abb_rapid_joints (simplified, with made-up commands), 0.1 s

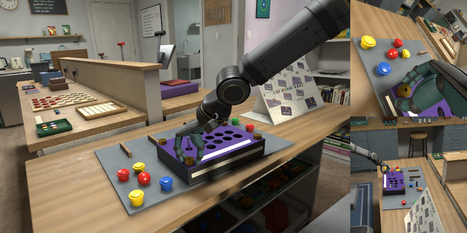R joints -23 4 11 124 -24 18 32, 417 225 80, -1 -1 -100, 93 37 -1, 30, tips 12 18 104, 20 60 105, 5 60 105. Torso joints 447. Base. Camera 1 498 358, 82 -47 -31, -51 -86 -6
MoveAbsJ [-22.7,3.9,10.7,123.9,-24.4,18.1,32.2], v10, fine, tool0;
g_MoveTo 29.5;
Set_thumb [12.4,18.3,104.1];
Set_index [20.3,60.5,105.4];
Set_middle [5.2,60.4,105.3];
Set_torso [447.1];
Set_base [0.0,0.0,0.0];

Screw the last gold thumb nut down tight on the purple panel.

MoveAbsJ [-8.4,5.0,19.3,122.8,19.4,17.5,-29.1], v600, fine, tool0;
g_MoveTo 29.3;
Set_thumb [12.0,18.2,104.2];
Set_middle [5.2,60.5,105.3];
Set_base [0.0,-0.1,0.0];
